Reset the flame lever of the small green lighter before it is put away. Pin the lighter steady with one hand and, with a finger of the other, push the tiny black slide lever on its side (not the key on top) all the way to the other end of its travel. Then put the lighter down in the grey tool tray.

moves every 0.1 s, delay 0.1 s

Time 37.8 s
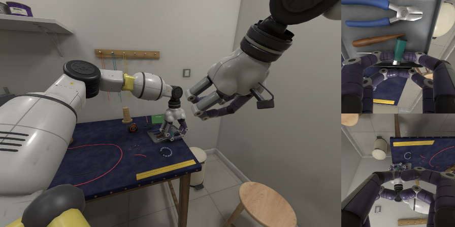C522 R535541353480583552405496469000t500500734i529518673m471518673r471482673e640498234 L508621435502600495589500546022t529523710i529476710m471489710r471510710e410512376

Lt500501500i500499500m500499500r500501500
Lt500503500i500497500m500497500r500503500
Lt500505500i500495500m500495500r500505500
Lt500512500i500487501m500481500r500519500
Lt500511502i500490500
Lt500509503i500491500
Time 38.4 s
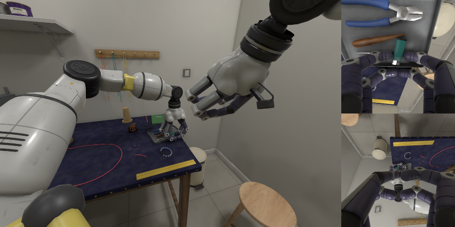C522 R535541353480583552405496469000t500500734i529518673m471518673r471482673e640498234 L508621435502600495589500546034t529529710i529470710m471482710r471518710e410512376

L500500500t500503500i500501500
L500493500t500498500i500504500r500502500
L500483500i500505500
L500473500t500496500i500504500
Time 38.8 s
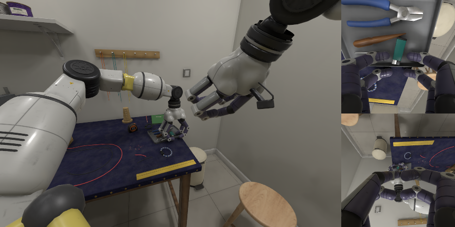C522 R535541353480583552405496469000t500500734i529518673m471518673r471482673e640498234 L508620435502600496589500546046t529536711i529465710m471469710r471531711e409512376

L501467499i500500501e498495497
L500465498t500497499i500502499m500503499r500497499e494501500
L498465498t500499500i500501500m500500501r500501500e494499499
L496467495m500499500r500501500
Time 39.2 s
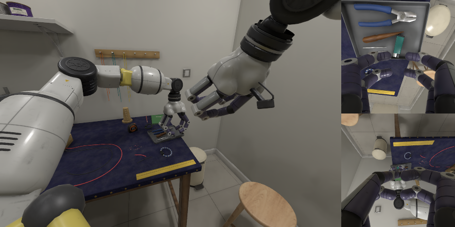C522 R535541353480583552405496469000t500500734i529518673m471518673r471482673e640498234 L508607435502600496589500546039t529532711i529468711m471469710r471531710e408509375

L495470492r500501500
L494476491m500499500
L493480491
L493482491
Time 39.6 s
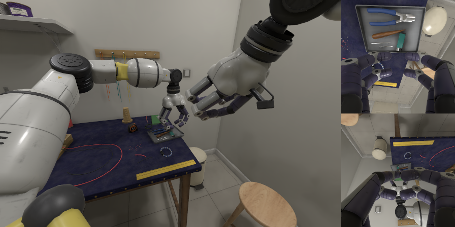C522 R535541353480583552405496469000t500500734i529518673m471518673r471482673e640498234 L506595432503600496589500546037t529531711i529469711m471469710r471531710e405506372

L495485493
L497491496
hold
hold
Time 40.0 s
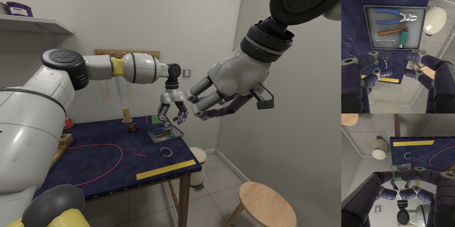C522 R535541353480583552405496469000t500500734i529518673m471518673r471482673e640498234 L504589429502600496589500546037t529531711i529469711m471468710r471531710e402503370

hold
hold
hold
hold
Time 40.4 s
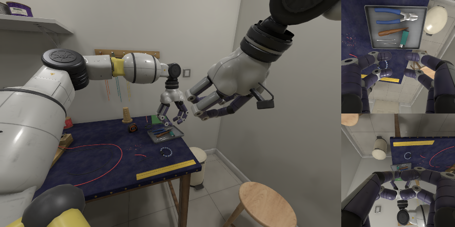C522 R535541353480583552405496469000t500500734i529518673m471518673r471482673e640498234 L504589429502600495589500546037t529531711i529469711m471468710r471531710e402503370

hold
hold
hold
hold
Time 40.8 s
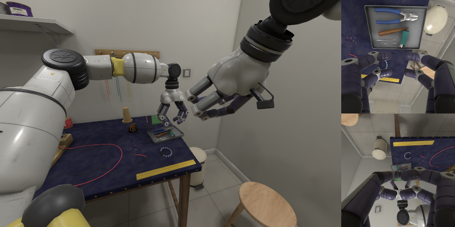C522 R535541353480583552405496469000t500500734i529518673m471518673r471482673e640498234 L504589429502600495589500546037t529531711i529469711m471468710r471531710e402503370

hold
hold
hold
hold
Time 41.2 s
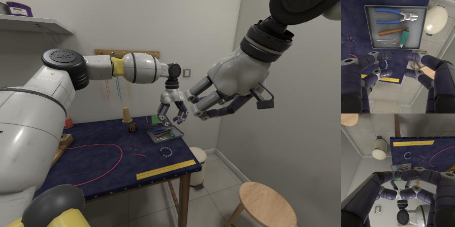C522 R535541353480583552405496469000t500500734i529518673m471518673r471482673e640498234 L504589429502600495589500546037t529531711i529469711m471468710r471531710e402503370

done
